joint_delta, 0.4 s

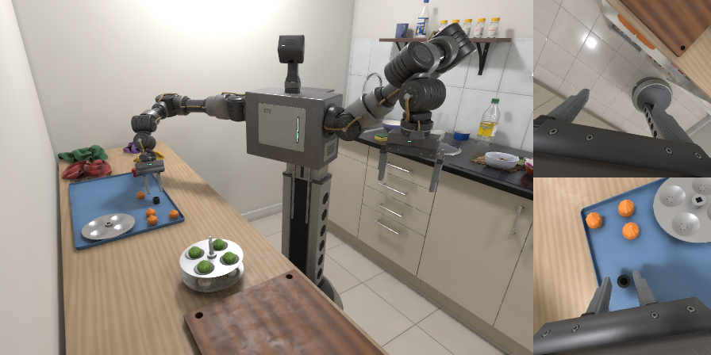R joints 83 80 -92 112 -55 10 -117, 450 -418 64, 24 44 -87, 87 -49 0, 38. L joints -8 133 8 106 -73 40 119, 388 527 320, 0 0 -100, 0 -100 0, 110. Torso joints 738. Base. Camera 1187 655 643, -76 -52 -39, -57 82 0

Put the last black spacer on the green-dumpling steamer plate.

R452490482481554480474494 L501500500500500500500500
